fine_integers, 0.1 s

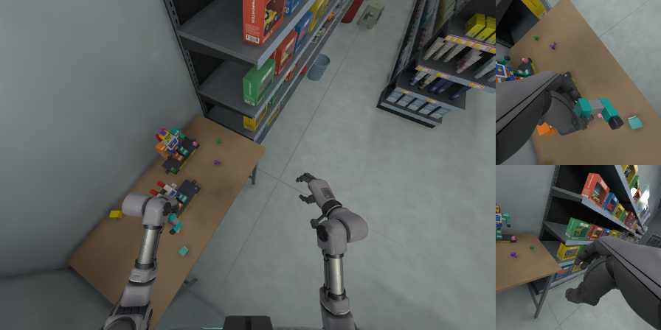R 404 -215 331, 31 29 -90, 94 7 34, 50, tips 15 15 124, 23 79 125, 5 79 125, -11 40 66, -27 37 60. L 309 346 217, -44 23 -87, -79 36 50, 23, tips 15 -28 124, 22 -66 125, 5 -66 125, -12 -43 56, -28 -40 51. Base. Head 0 66. Camera 219 0 980, 41 0 -91, 0 -100 0
40360,-21451,33078,20016,22725,6744,4952,1506,1479,12427,2342,7929,12525,500,7933,12542,-1129,3992,6615,-2701,3748,5953,30939,34577,21683,15079,-23763,-6511,2317,1477,-2784,12419,2217,-6603,12525,500,-6599,12525,-1177,-4287,5586,-2775,-4016,5088,0,0,0,12,11525

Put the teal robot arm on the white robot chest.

40375,-21434,33085,20015,22724,6748,4987,1512,1449,12429,2297,7950,12525,500,7938,12538,-1131,3991,6625,-2703,3747,5962,31458,34645,22645,15606,-23511,-6660,837,1666,-4234,12004,2122,-5813,12298,500,-5926,12247,-1169,-4295,5588,-2742,-3977,5124,-5,-11,0,14,11525
